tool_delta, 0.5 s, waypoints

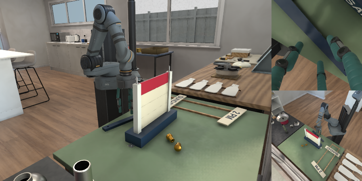R -57 422 923, 0 100 0, 65 0 -76, 63. Base. Camera 489, -1 32 95, 100 2 0

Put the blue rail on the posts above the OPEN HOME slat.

R503500545500500503500 B500500500
